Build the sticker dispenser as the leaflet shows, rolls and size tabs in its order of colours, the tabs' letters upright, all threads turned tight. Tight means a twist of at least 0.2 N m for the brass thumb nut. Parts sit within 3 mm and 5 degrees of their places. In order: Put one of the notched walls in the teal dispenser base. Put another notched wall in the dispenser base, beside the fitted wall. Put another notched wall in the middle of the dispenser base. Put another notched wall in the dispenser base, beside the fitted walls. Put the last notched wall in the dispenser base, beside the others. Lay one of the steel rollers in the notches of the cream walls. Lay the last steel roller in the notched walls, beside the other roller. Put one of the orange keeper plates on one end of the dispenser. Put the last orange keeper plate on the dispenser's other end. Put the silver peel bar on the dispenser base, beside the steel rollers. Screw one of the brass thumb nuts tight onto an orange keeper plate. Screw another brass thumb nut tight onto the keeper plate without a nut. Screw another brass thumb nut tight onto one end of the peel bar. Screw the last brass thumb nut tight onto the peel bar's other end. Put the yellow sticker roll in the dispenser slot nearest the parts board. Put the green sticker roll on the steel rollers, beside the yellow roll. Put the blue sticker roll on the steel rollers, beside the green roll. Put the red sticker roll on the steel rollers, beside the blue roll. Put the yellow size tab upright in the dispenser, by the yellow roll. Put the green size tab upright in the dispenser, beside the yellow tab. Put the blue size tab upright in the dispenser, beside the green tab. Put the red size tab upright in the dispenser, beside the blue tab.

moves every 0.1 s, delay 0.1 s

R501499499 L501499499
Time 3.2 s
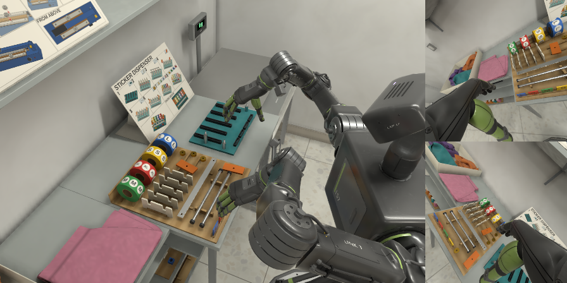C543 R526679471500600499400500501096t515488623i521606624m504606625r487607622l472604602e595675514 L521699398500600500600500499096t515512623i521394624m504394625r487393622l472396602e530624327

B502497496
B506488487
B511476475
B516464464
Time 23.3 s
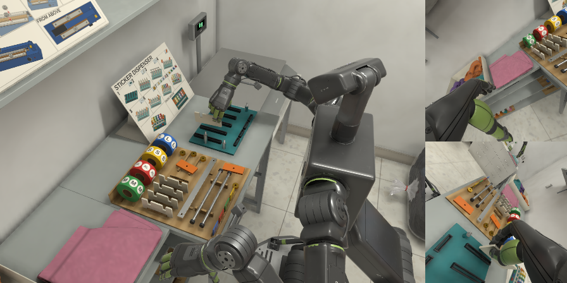C543 R509721527478597511460501408001t515539625i523555626m506555625r490542557l478541552e592704555 L488693345500600500595500469096t515512623i521394624m504394625r487393622l472396602e556691299

R520503547
R521504547
R521504547500500500500
R520503547
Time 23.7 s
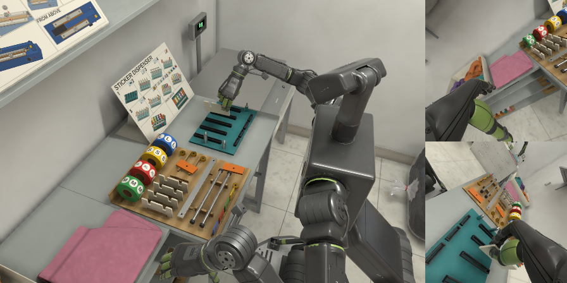C543 R520722550478597511460501408001t515539625i523555626m506555625r490542557l478541552e605698557 L488693345500600500595500469096t515512623i521394624m504394625r487393622l472396602e556691299

R520503547
R520505547501500500500
R518511543
R516517537
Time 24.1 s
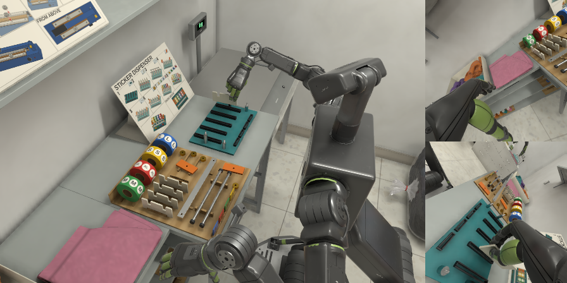C543 R528725568477597511460501408001t515539625i523555626m506555625r490542557l478541552e610695558 L488693345500600500595500469096t515512623i521394624m504394625r487393622l472396602e556691299

R510520523
R503519509
R500512501
hold
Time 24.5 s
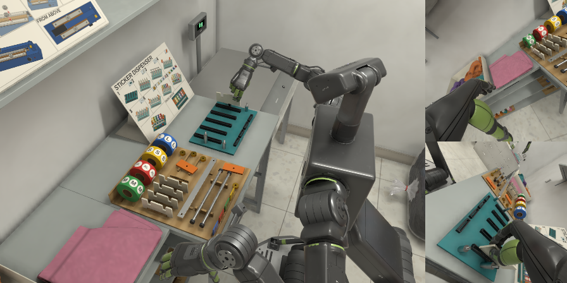C543 R530733574478597511460501408001t515539625i523555626m506555625r490542557l478541552e610697557 L488693345500600500595500469096t515512623i521394624m504394625r487393622l472396602e556691299

hold
hold
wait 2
R499499500
R498499500
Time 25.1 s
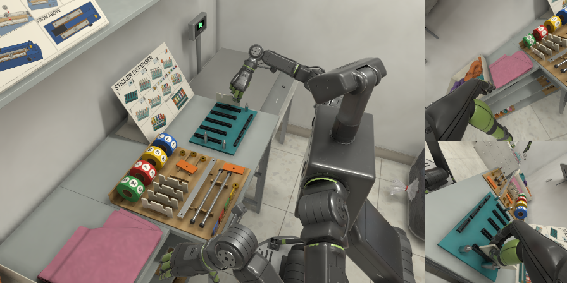C543 R530733574478597511460501408001t515539625i523555626m506555625r490542557l478541552e610697557 L488693345500600500595500469096t515512623i521394624m504394625r487393622l472396602e556691299

hold
hold
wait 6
R501499500497500499500
R501499501493500499500
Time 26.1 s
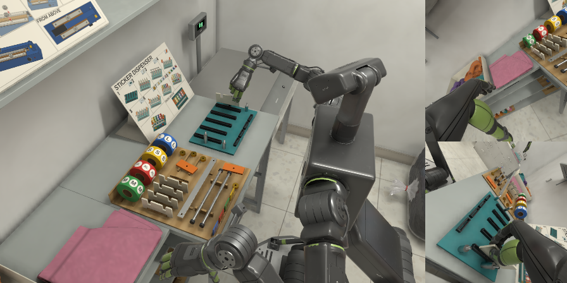C543 R530733574478597511460501408001t515539625i523555626m506555625r490542557l478541552e609697557 L488693345500600500595500469096t515512623i521394624m504394625r487393622l472396602e556691299

R500500501494500499500
R500502500
R500503499
R500503500
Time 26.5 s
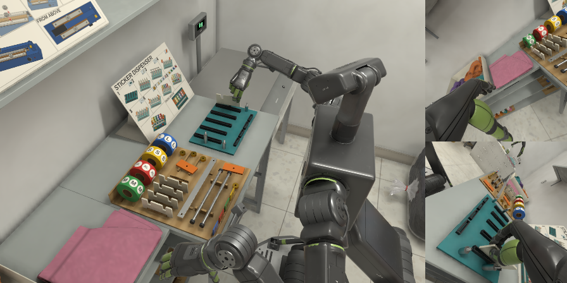C543 R530734574479598504460495409001t515539625i523555626m506555625r490542557l478541552e608699557 L488693345500600500595500469096t515512623i521394624m504394625r487393622l472396602e556691299

R500503500
R500504500
R499504500
R499505500
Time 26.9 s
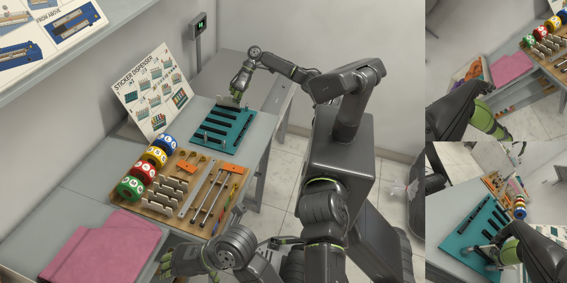C543 R530736574479598504460495409001t515539625i523555626m506555625r490542557l478541552e607699557 L488693345500600500595500469096t515512623i521394624m504394625r487393622l472396602e556691299

R500506500501500502500e506497500
R502507500502500504500
R503507499502500506500
R503508498503500506500
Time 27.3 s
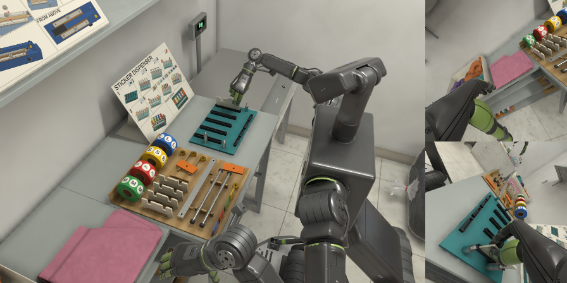C543 R531739574475597506460495408001t515539625i523555626m506555625r490542557l478541552e612698556 L488693345500600500595500469096t515512623i521394624m504394625r487393622l472396602e556691299

R502505499502500504500
R500503500
R499501500500500501500
hold
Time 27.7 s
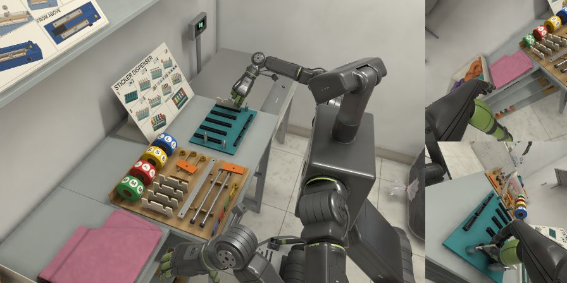C543 R531741574470595508460495408001t515539625i523555626m506555625r490542557l478541552e615698556 L488693345500600500595500469096t515512623i521394624m504394625r487393622l472396602e556691299

R500500500
hold
Rt500506498i500497499m500497499
Rt500502500i500499500m500499500
Rt500499500i500501500m500501500
Rt500497500i500503500m500503500
Rt500495500i500505500m500505500
Rt500494500i500507500m500506500r500498503l500499502
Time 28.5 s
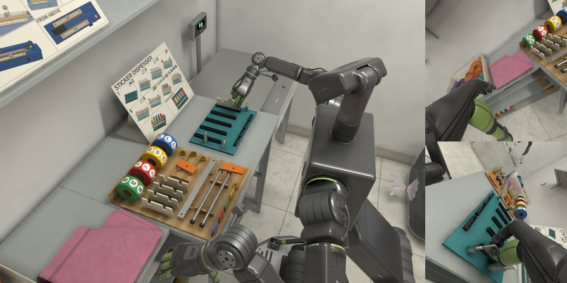C543 R531741574470595508460495408007t515536625i524557626m507558626r490542557l478541552e615698556 L488693345500600500595500469096t515512623i521394624m504394625r487393622l472396602e556691299

Rt500496500i500504500m500504500r500499506l500498505
Rl500499504
Rr500499503
Rm500499500r500500502l501500502
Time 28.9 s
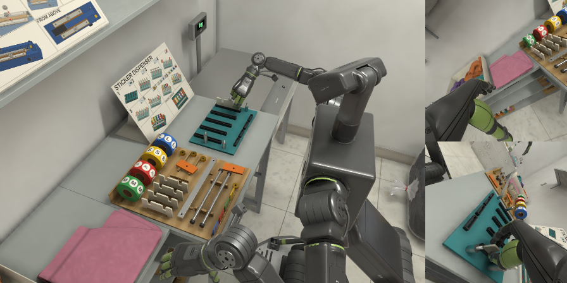C543 R531741574470595508460495408015t515532625i524562626m507562626r490540563l478540556e615698556 L488693345500600500595500469096t515512623i521394624m504394625r487393622l472396602e556691299

R500497500i500501500m500500499r500500502
R500488499r500500502
R499476497m500501500r500500502l500500502
R495466490i500500499
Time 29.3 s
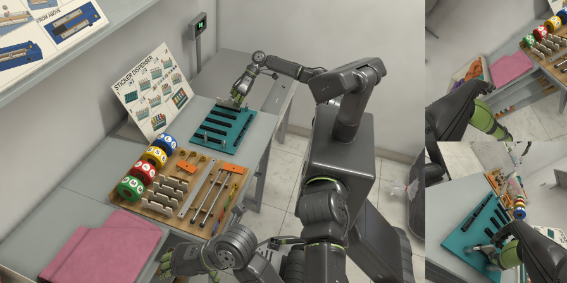C543 R531736573470595508460495408015t515532625i524562626m507562625r490540565l479539558e615696557 L488692345500600500595500469096t515512623i521394624m504394625r487393622l472396602e556691299

R489461480
R482472468500500499500l500500501
R477487459
R475497455500500499500
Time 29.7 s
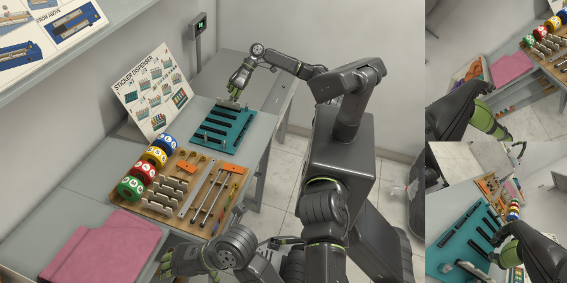C543 R524725560471595509460496408015t515532625i524562625m507562625r490540566l478539559e612695557 L488693345500600500595500469096t515512623i521394624m504394625r487393622l472396602e556691299

R474501454500500499500
R474502454
R474503454500500499500
R475503455
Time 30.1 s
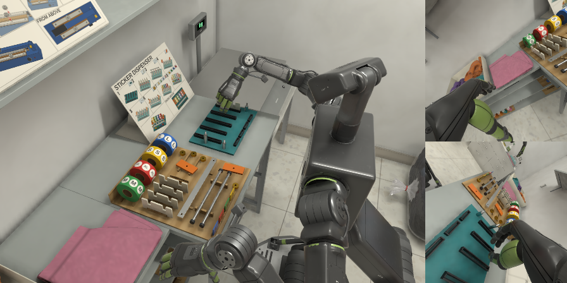C543 R512726540473596510460498408015t515532625i524562625m507562625r490540566l478539560e601702556 L488693345500600500595500469096t515512623i521394624m504394625r487393622l472396602e556691299

R475502455
R475503455500500500500
R475503455500500499500
R475502455
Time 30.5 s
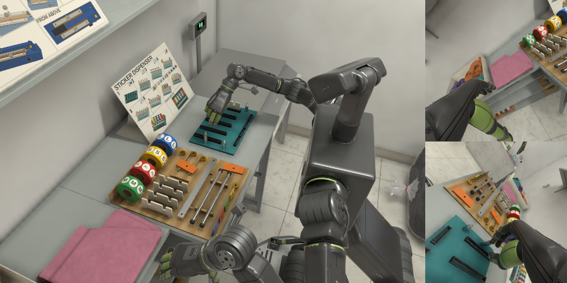C543 R500727520474596510460499408015t515532625i524562625m507562625r490540566l478539560e586709551 L488693345500600500595500469096t515512623i521394624m504394625r487393622l472396602e556691299

R475502455
R475503455500499499500
R475503455
R475502456500500499500
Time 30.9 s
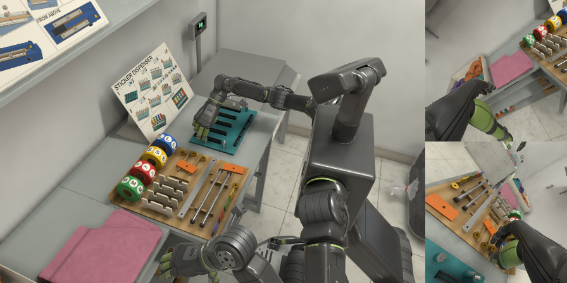C543 R489729500476596511460500408015t515532625i524562625m507562625r490540566l478539560e569712543 L488693345500600500595500469096t515512623i521394624m504394625r487393622l472396602e556691299

R475502455
R475502455
R476503456500500500500
R476502456500500499500
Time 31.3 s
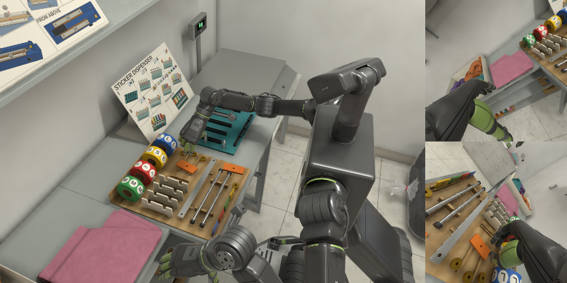C543 R476731477477597511460502408015t515532625i524562625m507562625r490540566l478539560e554713531 L488693345500600500595500469096t515512623i521394624m504394625r487393622l472396602e556691299

R476502456
R476503456500500500500
R478504459500500500500
R485508472
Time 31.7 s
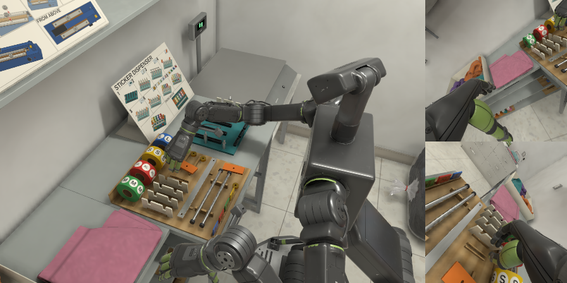C543 R466732460479597512460502408015t515532625i524562625m507562625r490540566l478539560e541711516 L488693345500600500595500469096t515512623i521394624m504394625r487393622l472396602e556691299

R492512486
R498509496
hold
R501499501500500500500
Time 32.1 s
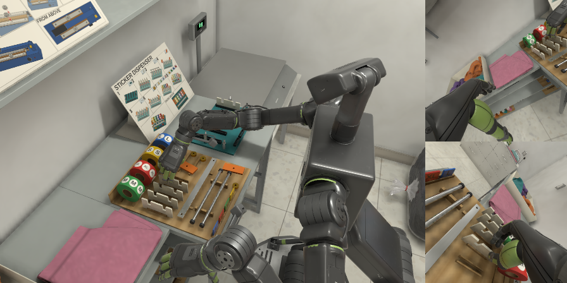C543 R464736456478597512460502408015t515532625i524562625m507562625r490540566l478539560e540712513 L488693345500600500595500469096t515512623i521394624m504394625r487393622l472396602e556691299

hold
hold
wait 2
R502498501
R502498502
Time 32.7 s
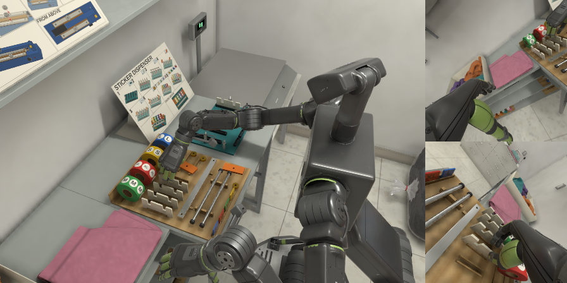C543 R464736456478597512460502408015t515532625i524562625m507562625r490540566l478539560e540712513 L488693345500600500595500469096t515512623i521394624m504394625r487393622l472396602e556691299

R502499502
hold
hold
hold
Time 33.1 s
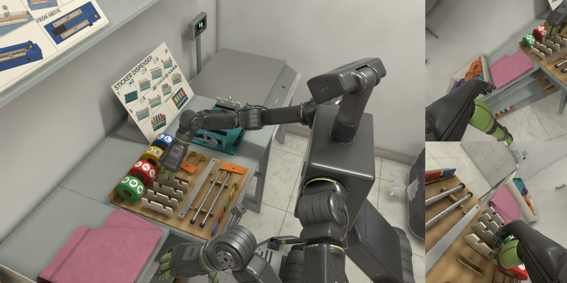C543 R464736457478597512460502408015t515532625i524562625m507562625r490540566l478539560e540712513 L488693345500600500595500469096t515512623i521394624m504394625r487393622l472396602e556691299

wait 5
R502506500
R502512500
R501514500
R501511500
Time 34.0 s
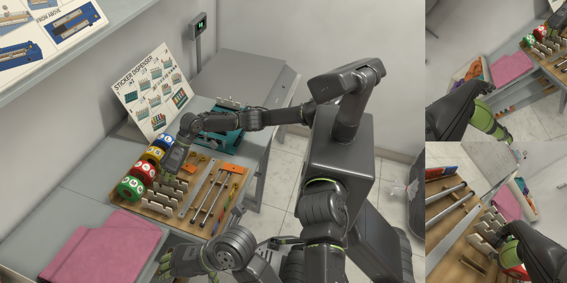C543 R464740456478597512460502408015t515532625i524562625m507562625r490540566l478539560e541714513 L488693345500600500595500469096t515512623i521394624m504394625r487393622l472396602e556691299

R501506500
R501501501
hold
Rt500506500i500496501m500495500
